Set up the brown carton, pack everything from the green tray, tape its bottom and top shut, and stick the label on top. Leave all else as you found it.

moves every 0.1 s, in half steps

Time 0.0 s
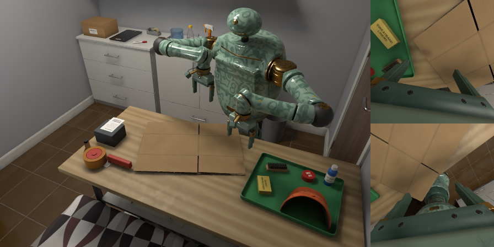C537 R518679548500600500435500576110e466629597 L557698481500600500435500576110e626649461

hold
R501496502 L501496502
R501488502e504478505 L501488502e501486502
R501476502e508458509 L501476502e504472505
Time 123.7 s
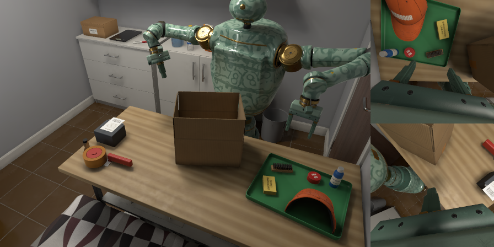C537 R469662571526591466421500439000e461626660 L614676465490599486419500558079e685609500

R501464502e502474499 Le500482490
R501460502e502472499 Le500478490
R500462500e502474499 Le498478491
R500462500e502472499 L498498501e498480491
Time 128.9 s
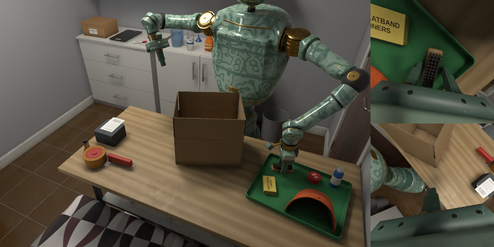C537 R469646571526591466421500439000e461614659 L607728465500600500513500599050e657621475

L500508500
hold
L501498502500500500480
hold
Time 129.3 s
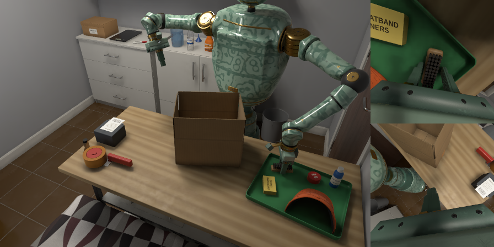C537 R469646571526591466421500439000e461614659 L607728465500600500513500599033e656621475

L500500500
hold
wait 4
L500484500
L498462501
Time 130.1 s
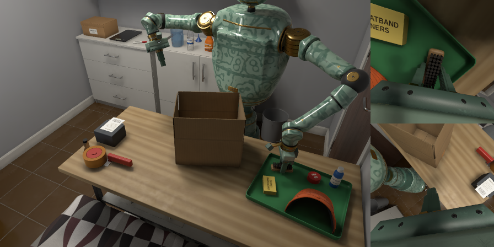C537 R469646571526591466421500439000e461614659 L607727465500600500513500599033e657621475

L497434503500498500500
L491410505500492500500
L478394511500480500500
L463386515502468499500
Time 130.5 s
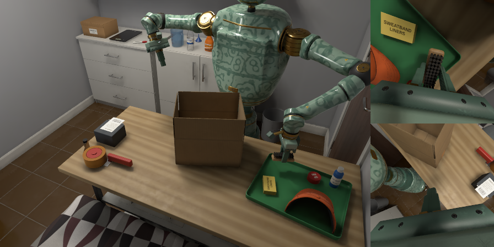C537 R469646571526591466421500439000e461614659 L604709467499600499506501600033e664615478

L451380520502460499500e496464495
L447378523502456499500
L447378523502454499500
L445378525502454499500
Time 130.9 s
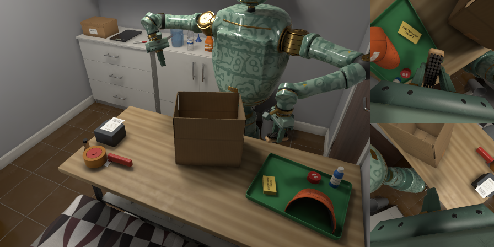C537 R469646571526591466421500439000e461614659 L593683471499600500475500597033e663607477

L441384526502454499500
L436392527500452497500
L426408530500452497500
L419424533502454499500
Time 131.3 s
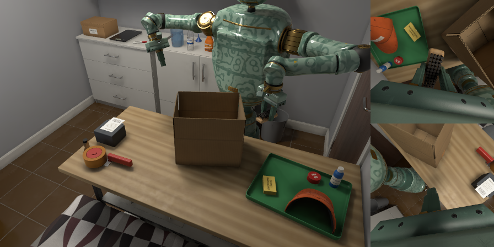C537 R469646571526591466421500439000e461614659 L579660477500600499444501583033e651596472

L407442538500454500500e399430485
L399460542498454501500
L390480546498454501500
L380494550501454502500
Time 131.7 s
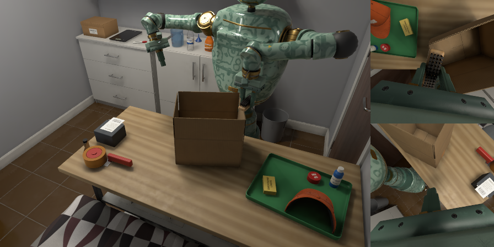C537 R469646571525591466421500439000e461614659 L558651486501600499419501559033e627583470

L376502551500452503500
L376506551500452503500
L382514548500456503500
L394528544500460503500
